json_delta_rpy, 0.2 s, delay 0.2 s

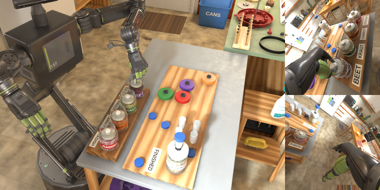R 359 -351 281, 0 0 -100, 100 0 0, 96, tips 15 -12 123, 21 106 124, 4 106 125, -13 107 122, -28 104 102. L 402 176 133, 0 0 -100, -86 51 0, 8, tips 15 -30 124, 16 -62 126, 7 -45 64, -10 -42 56, -22 -41 51. Base. Camera 1018 -668 991, -42 61 -68, 83 56 0

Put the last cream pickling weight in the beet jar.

{"left": {"position": {"x": 0.2, "y": 0.0, "z": -0.9}, "grip": 0.00}}
